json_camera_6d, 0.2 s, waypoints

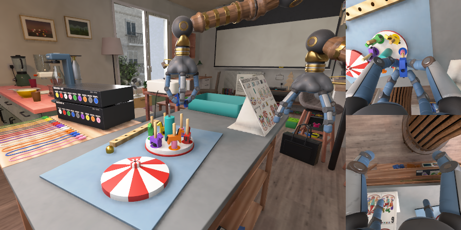R 519 14 715, 1 96 28, -100 1 -3, 195, tips 0 -110 179, 109 0 179, 0 109 179, -109 0 179. L 39 -66 776, 1 96 27, -1 -27 96, 28, tips 0 24 178, 26 -2 178, 2 -24 178, -25 1 178. Base. Camera 346, 0 -96 -28
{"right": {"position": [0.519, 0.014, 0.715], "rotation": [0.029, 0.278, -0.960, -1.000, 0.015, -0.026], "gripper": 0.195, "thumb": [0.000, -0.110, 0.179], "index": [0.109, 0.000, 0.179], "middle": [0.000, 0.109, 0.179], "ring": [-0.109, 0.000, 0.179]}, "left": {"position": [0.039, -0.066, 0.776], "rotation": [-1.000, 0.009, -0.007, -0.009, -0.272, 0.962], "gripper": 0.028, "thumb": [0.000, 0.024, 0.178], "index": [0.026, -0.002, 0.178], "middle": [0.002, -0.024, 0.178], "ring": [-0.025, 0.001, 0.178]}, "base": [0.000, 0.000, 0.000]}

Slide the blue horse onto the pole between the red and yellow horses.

{"right": {"position": [0.518, 0.014, 0.715], "rotation": [0.029, 0.279, -0.960, -1.000, 0.015, -0.026], "gripper": 0.195, "thumb": [0.000, -0.110, 0.179], "index": [0.109, 0.000, 0.179], "middle": [0.000, 0.109, 0.179], "ring": [-0.109, 0.000, 0.179]}, "left": {"position": [0.037, -0.034, 0.785], "rotation": [-1.000, 0.007, -0.003, -0.005, -0.281, 0.960], "gripper": 0.013, "thumb": [0.000, 0.018, 0.176], "index": [0.018, 0.005, 0.175], "middle": [-0.003, -0.017, 0.175], "ring": [-0.019, -0.004, 0.175]}, "base": [0.000, 0.000, 0.000]}
